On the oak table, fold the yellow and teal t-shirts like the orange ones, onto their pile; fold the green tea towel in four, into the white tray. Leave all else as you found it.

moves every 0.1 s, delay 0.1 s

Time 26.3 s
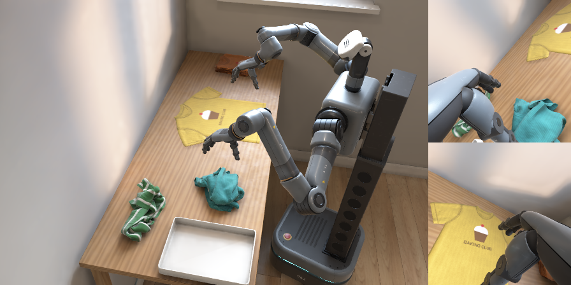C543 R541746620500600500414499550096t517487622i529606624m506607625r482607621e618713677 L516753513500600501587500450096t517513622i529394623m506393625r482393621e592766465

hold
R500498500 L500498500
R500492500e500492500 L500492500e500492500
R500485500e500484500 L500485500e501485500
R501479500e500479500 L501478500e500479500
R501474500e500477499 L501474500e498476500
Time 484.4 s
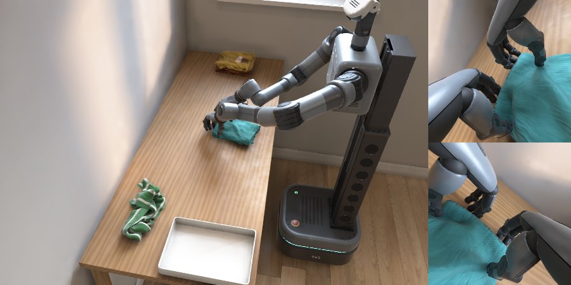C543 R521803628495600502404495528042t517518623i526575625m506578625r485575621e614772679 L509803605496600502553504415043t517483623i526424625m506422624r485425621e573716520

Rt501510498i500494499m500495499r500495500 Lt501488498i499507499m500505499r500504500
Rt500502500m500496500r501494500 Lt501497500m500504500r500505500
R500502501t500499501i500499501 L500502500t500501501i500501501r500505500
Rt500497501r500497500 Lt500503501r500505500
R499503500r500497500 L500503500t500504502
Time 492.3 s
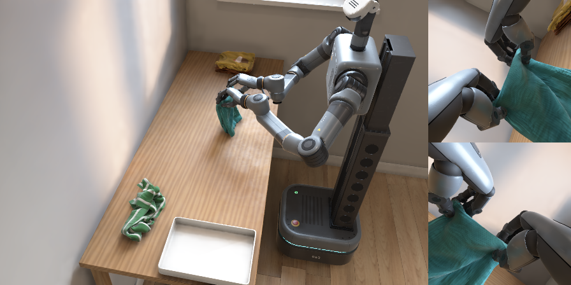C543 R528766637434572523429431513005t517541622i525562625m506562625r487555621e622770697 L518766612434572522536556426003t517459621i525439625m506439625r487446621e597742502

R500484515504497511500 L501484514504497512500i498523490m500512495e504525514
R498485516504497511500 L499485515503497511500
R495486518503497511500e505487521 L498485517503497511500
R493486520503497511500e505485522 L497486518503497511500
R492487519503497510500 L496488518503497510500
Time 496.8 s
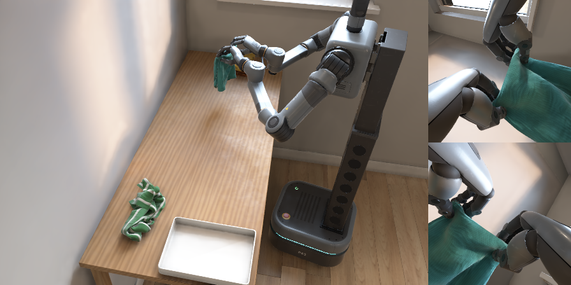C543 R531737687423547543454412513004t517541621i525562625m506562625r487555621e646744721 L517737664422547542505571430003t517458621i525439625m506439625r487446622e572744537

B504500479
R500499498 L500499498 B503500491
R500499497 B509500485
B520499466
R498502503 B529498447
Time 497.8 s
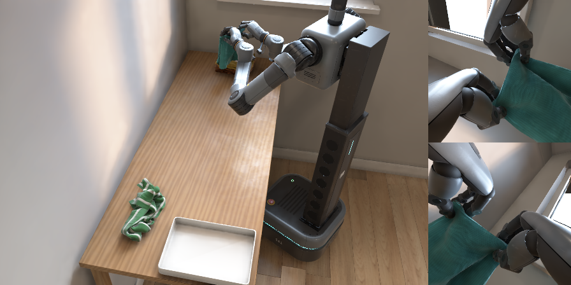C543 R543737735440547565460412527004t516541621i525562625m506562625r487555621e663744731 L522737718440548564483571432003t517458621i525439626m506439625r487446621e536744579

R501498497 L501499497 B509499487
R500498496 L500499496
L500498495
hold
hold
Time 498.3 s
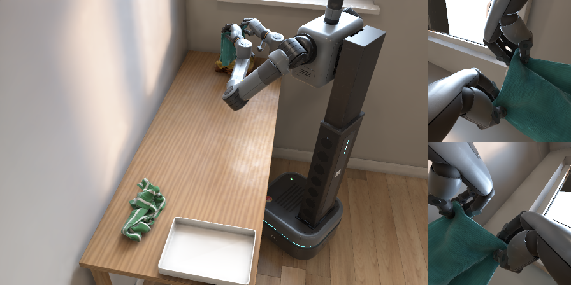C543 R545736739443547567461412528004t516541621i525562625m506562625r487555621e666744733 L524737723442547567481571433003t517458621i525439626m506439625r487446621e530744588

hold
hold
L500500499500499500500
hold
hold
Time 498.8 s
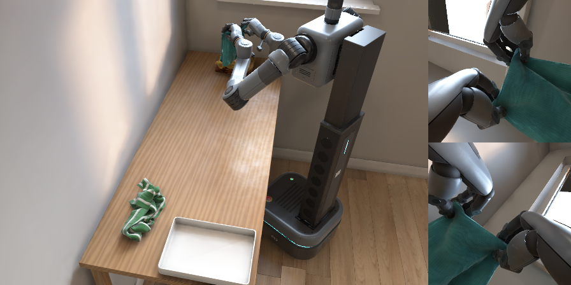C543 R545737740443547567461412528004t516541621i525562625m506562625r487555621e666744733 L524737723442547566481571432003t517458621i525439626m506439625r487446621e530744588

hold
hold
hold
hold
hold
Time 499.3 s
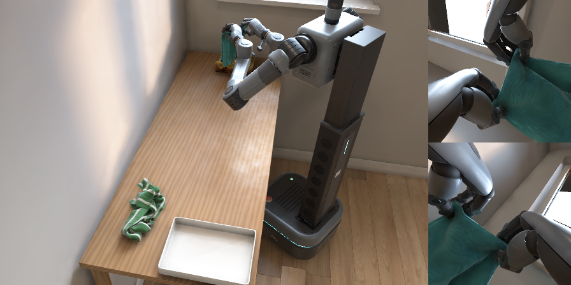C543 R545737740443547567461412529004t516541621i525562625m506562625r487555621e666744733 L524737724442547566481571432003t517458621i525439626m506439625r487446621e530744588

hold
hold
hold
hold
hold
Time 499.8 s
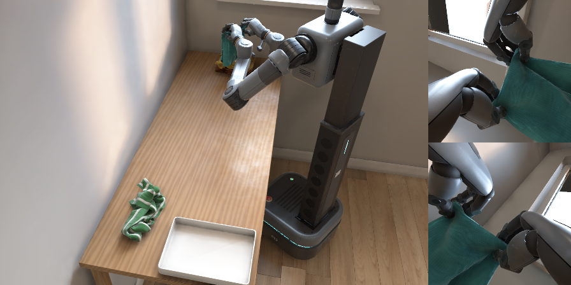C543 R545737740443547567461412528004t516541621i525562625m506562625r487555621e666744733 L524737723442547566481571432003t517458621i525439626m506439625r487446621e530744588

hold
hold
R495499511500496500500 L498499508500496500500
R490499522499491499500 L496498516499492499500
R489499527499489499500 L495498521499490499500
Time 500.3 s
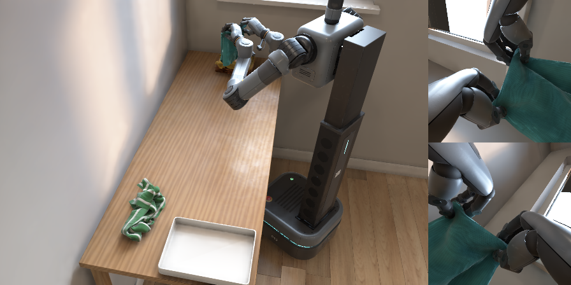C543 R543736742440547565460413527004t516541621i525562625m506562625r487555621e666743733 L523737725439548564484571432003t517458621i525439626m506439625r487446621e530744590

R489499527499489500500 L494499521499490499500
R487498526499489500500e504482512 L494500519499490499500
R486498524498489499500e501482511 L494499517499490499500t504472485
R486499524499490499500e499486509 L493499517499490499500
R486500524499490499500 L492500518499490499500
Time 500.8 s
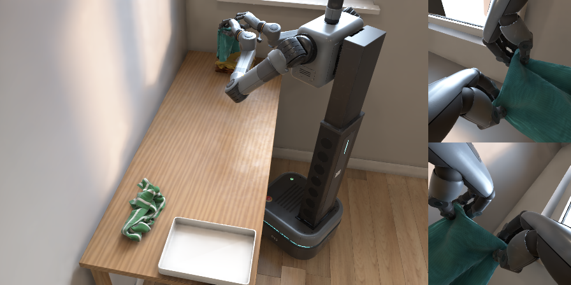C543 R535736756430550550453414521004t516541621i525562625m506562625r487555621e669734740 L519736736430550550499570429003t517458621i525439626m506439625r487446621e533747607

R485500524499490498500 L492501518499491498500
R484500523499490498500 L492501518499491498500e506496527
R483500521499490499500 L491502517499490498500r500502500
R483501520499491499500 L491502516499491498500
R490503514499494498500 L494501509499495499500
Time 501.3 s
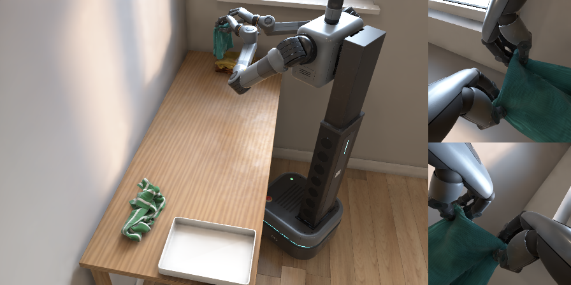C543 R526737768423553536448416513004t516541621i525562625m506562625r487555621e665731742 L514737745424554536515568429003t517458622i525439626m506439625r487446622e537746622

hold
hold
hold
hold
L500500501
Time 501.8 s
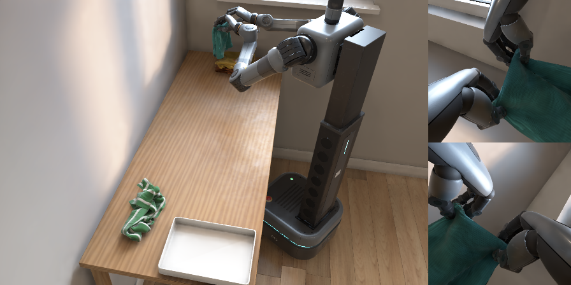C543 R525738770423554533446417511004t517541621i525562625m506562625r487555621e662732741 L513737746423554533517568429003t517458622i525439626m506439625r487446622e538746626

R500500500
R500499499
hold
hold
hold
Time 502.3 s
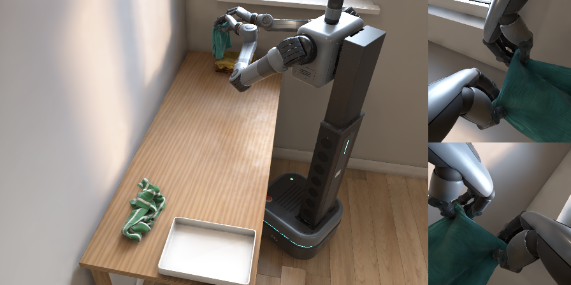C543 R525738770423554533446417512004t517541621i525562625m506562625r487555621e662732741 L513737747423554533517568429003t517458622i525439626m506439625r487446622e538745626

hold
hold
hold
hold
hold
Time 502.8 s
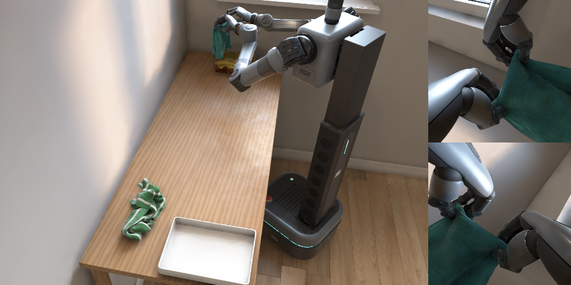C543 R525738770423554533446417512004t517541621i525562625m506562625r487555621e662732741 L513738747423554533517568429003t517458622i525439626m506439625r487446622e538745626

hold
hold
hold
hold
hold
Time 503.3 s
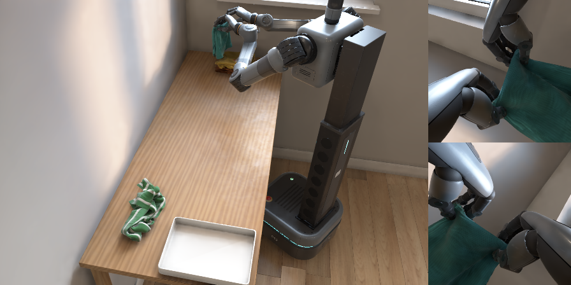C543 R525738770423554533446417512004t517541621i525562625m506562625r487555621e662732741 L513738747423554533517568429003t517458622i525439626m506439625r487446622e538745626

hold
hold
hold
R500499499e499506496
Re497520487
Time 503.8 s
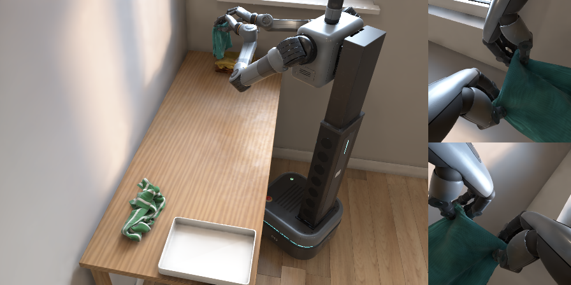C543 R525737770423554533446417511004t517541621i525562625m506562625r487555621e662732741 L513738747423554533517568429003t517458622i525439626m506439625r487446622e538745626

Re494530480
Re493528480
Re494520484
Re495513488 L500499500500499500500
hold
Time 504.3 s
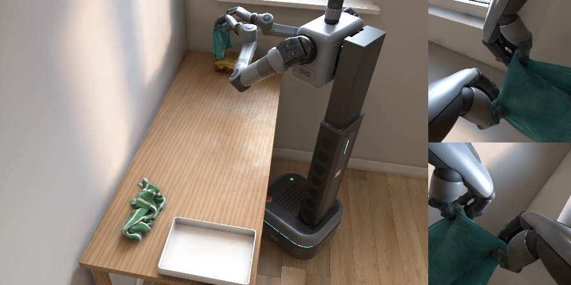C543 R525737770423555533446417512004t517541621i525562625m506562625r487555621e659744733 L513737747423554533517568429003t517458622i525439626m506439625r487446622e538746626

Re497508492
hold
R500500500e497508491
Re497507493
hold
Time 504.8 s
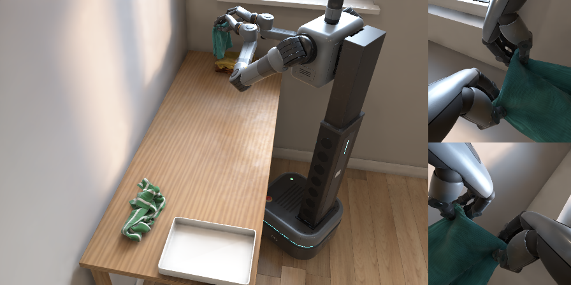C543 R525737770423555532446417512004t517541621i525562625m506562625r487555621e658748729 L513737747423554533518568429003t517458622i525439626m506439625r487446622e538745626

hold
hold
hold
L500500499
hold
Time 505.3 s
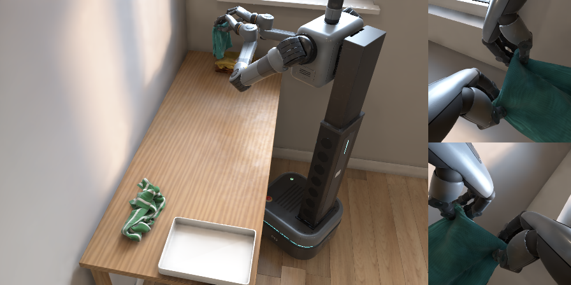C543 R525737770423554533446417512004t517541621i525562625m506562625r487555621e658748728 L513737747423554533518568429003t517458622i525439626m506439625r487446622e538745626

hold
hold
R494501509500496499500 L497500507500496499500
R488502517499491499500 L494501513499491498500
R485503520499489499500 L494503515499489498500
R485506518499489498500 L495505513499489498500
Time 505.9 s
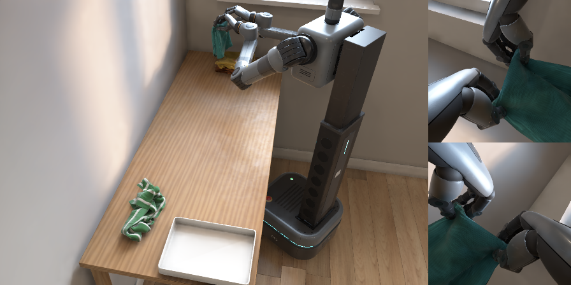C543 R522738773422555528445417508004t517541621i525562625m506562625r487555621e654747730 L511738749422556528523567430003t517458622i525439626m506439625r487446622e540744631

R485507514500488498500 L496507509500489499500
R486508509500488499500 L497509506500489500500
R492506505500493500500r500499500 L499506503500492500500
L500502501
hold
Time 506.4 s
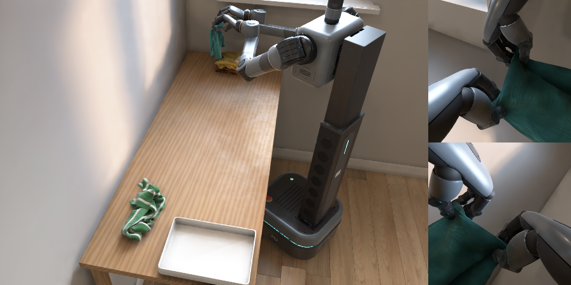C543 R514742779419557512442419498004t517541621i525562625m506562625r487554621e641741732 L509741753419557512537566435003t516458622i525439626m506439625r487446622e547741643

hold
R500499499
hold
hold
hold
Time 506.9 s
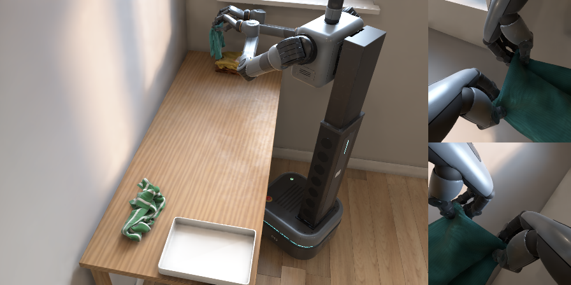C543 R514742779419557512442419498004t517541621i525562625m506562625r487554621e641741732 L509742753419557512538566435003t516458622i525439626m506439625r487446622e547741643

hold
hold
hold
hold
hold
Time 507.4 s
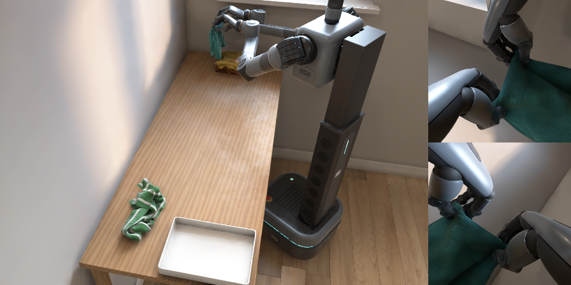C543 R514742779419557512442419498004t517541621i525562625m506562625r487554621e642741732 L509742753419557512538566435003t516458622i525439626m506439625r487446622e547741643

hold
hold
hold
hold
hold
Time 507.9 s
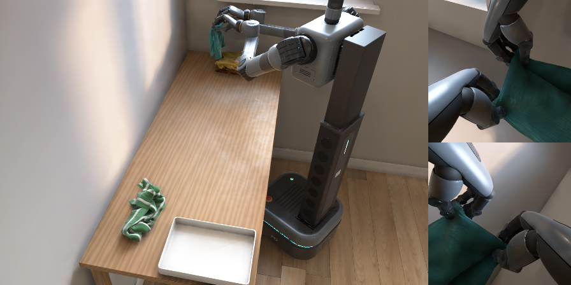C543 R514742779419557512442419498004t517541621i525562625m506562625r487554621e642741732 L509742753419557512538566435003t516458622i525439626m506439625r487446622e547741643

hold
hold
hold
hold
R505506498500499500500 L505507499
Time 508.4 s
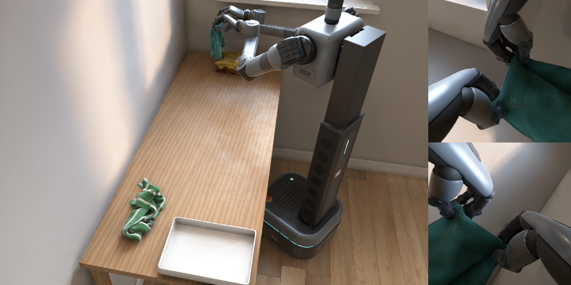C543 R514742779419557512442419498004t517541621i525562625m506562625r487554621e642741732 L509742753419557512538566435003t516458622i525439626m506439625r487446622e547741643

R510513496 L511513497
R514515496 L514515496
R515513496 L515513497
R515512496 L515513496500501499500
R515511496 L515511496
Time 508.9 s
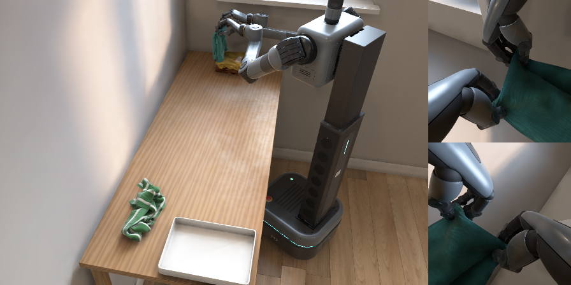C543 R521748777419558511442419498004t517541621i525562625m506562625r487554621e648746729 L515748752419557512538566435003t516458622i525440626m506439625r487446622e550745641

R516511496500501499500 L515511495
R517511496 L516511496
R517511495 L517511496500501499500
R517512496500501499500 L516512496
R516512496 L515512496499501499500e502504497
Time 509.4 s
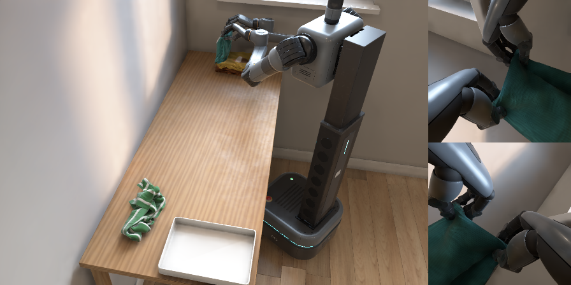C543 R529754776420558512441419498004t517541621i525562625m506562625r487554621e655749727 L523754750420558513537566435003t516458622i525440626m506439625r487446622e553748639

R515512496500501499500 L514512496499501498500e502503497
R515512496499501498500 L514512496500501498500e504505496
R516512496 L514512496500502498500e506506496
R516513496500501499500 L514512497
R514512496500502499500 L513512497499501499500
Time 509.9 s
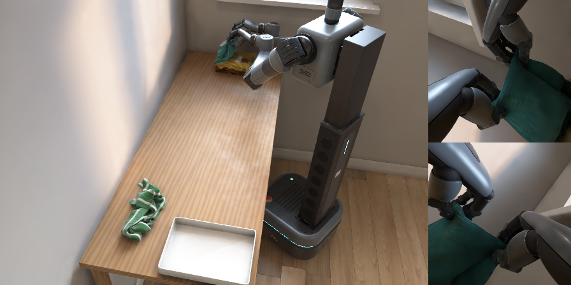C543 R538761774422561514439421500004t517541621i525562625m506562625r487554621e665753723 L532761748422561515537564433003t516458622i525439626m506439625r487446622e555751637

R508507497500501499500 L508508497
L503502499
hold
hold
R500500500
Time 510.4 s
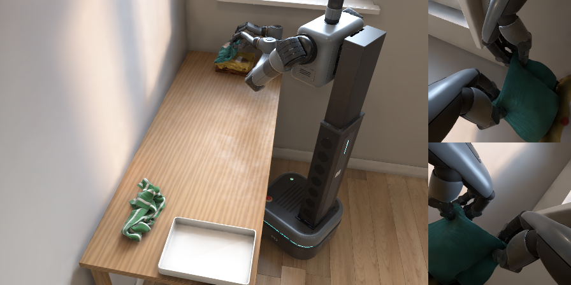C543 R541764773423561515438422501004t517541621i525562625m506562625r487554621e667754722 L535764747423561515537564432003t517458622i525440626m506439625r487446622e556752637

hold
hold
R505504499500500499500 L504504499500501499500
R510509498500500498500 L508508498500501498500
R512511497500501498500 L511510497500500497500
R511509497499501498500 L511510497500500497500
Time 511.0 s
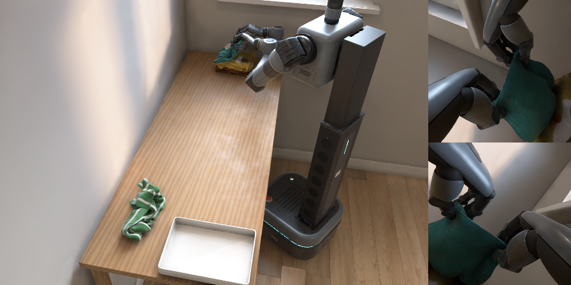C543 R544766772424563515436423502004t517541621i525562625m506562625r487554621e669754722 L537766747424563516538563432003t517458622i525440626m506439625r487446622e557753636

R511510497499501498500 L510510497500501498500
R510510497500500498500 L509510497500501498500
R510511498500500497500 L510511497499501497500
R511510498499500497500 L510510497499500497500
R511511498499500497500 L511510497499500497500
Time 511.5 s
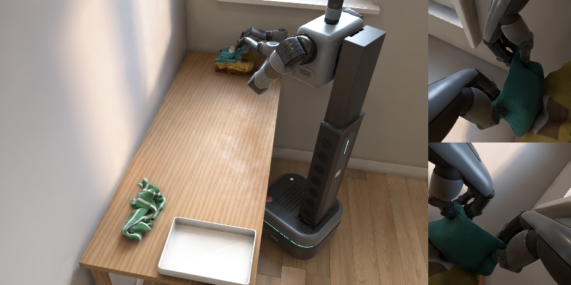C543 R550773771427567515433426503004t517541622i525562625m506562625r487554621e676754720 L543773745428567516541560431003t517459622i525440626m506439625r487446622e561755635

R510511497499500497500 L510511497499500497500
R510511497499500497500 L510511498499500497500
R510511497499500496500 L509511498500500497500
R510511497500500496500e507500497 L510511497500500496500
R510511498500500497500e507501497 L511511497499500496500
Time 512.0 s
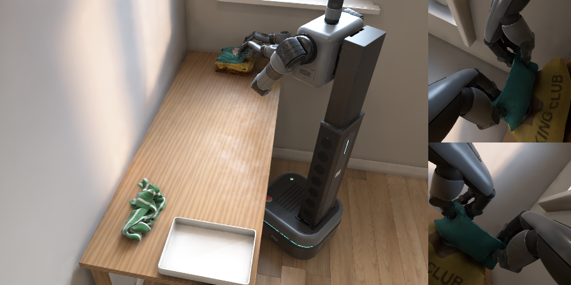C543 R556779770432572515428431504004t517541622i525562625m506562625r487554621e680754719 L549779744432571516544557431003t517459622i525440626m506439625r487447622e564757634

R511511497499500497500e508499498 L511511497499500497500
R510509497499500497500 L509510497499500497500
R506506498 L506506498
hold
hold
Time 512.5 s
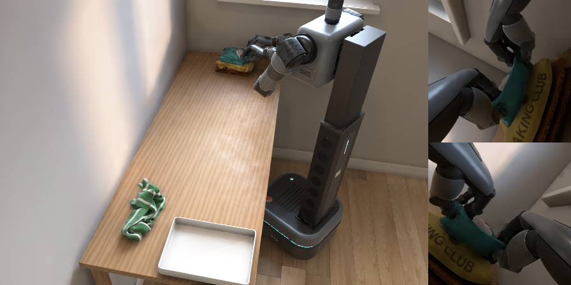C543 R560783768434574514426433505004t517541622i525561625m506562625r487554621e683753718 L553783743435574515546555430003t517459622i525440626m506439625r487447622e567758633

hold
hold
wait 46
R501500499 L502501498
R503501497500500499500 L503501496
R504501496 L503501495
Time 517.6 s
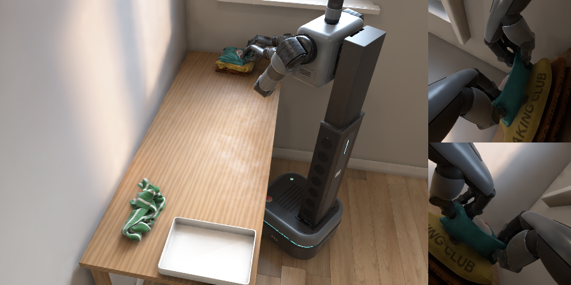C543 R560783768434574514426433505004t517541622i525561625m506562625r487554621e684753718 L553783743435574515546554430003t517459622i525439626m506439625r487447622e567758633

R503501496 L503501496
R502500497 L502501498
hold
R500500500
hold
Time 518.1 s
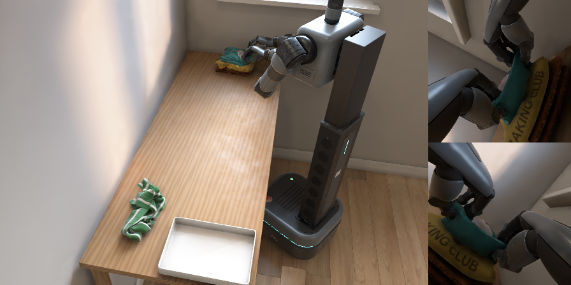C543 R561784767435575514425434505004t517541622i525561625m506562625r487554621e685753717 L554784742435574515546555430003t517459622i525439626m506439625r487447622e567759632

hold
Lt505471485
Rt503523489i499482492m500490495r500501500 Lt504477489i498519492m500510496r500499500
R500500500t501505497i500494497m500499498r499509500 Lt502495497i500506497m500501498r499492500
Rt500487501i501506499m500507499r499511500 Lt500514501i501493499m500492499r499484500
Rt500482502i501509500m500508500r499514500 Lt500518501i501490499m500491499r499488499
Rt500482502i501510500m500509500 Lt500519502i501489500m500491500r499491499
Rt500489501m500504500 Lt500510501i501494500m500496500r500495499
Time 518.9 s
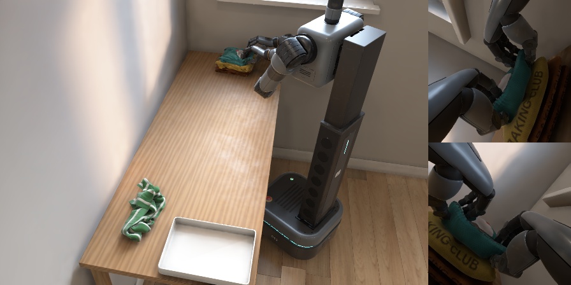C543 R561784767435575514425434505028t517525623i526569624m506570625r485569621e685753717 L554784742435574515546554430028t517475623i526431624m506430624r486432621e567759632

Rt500497500i500502500 Lt500503500i500498500r500497500
Rt500501500i500499500 Lt500499500i500501500
Rm500499500
Rt500503500i500501500r500498500 Li500500501
Rt500507499i500499500m500499500r500496500 Lt500496500i500501500r500505500
Rt500509499i500497500m500498500 Lt500492499i500504499m500502500
Rt500506499r500497500 Lt500494499
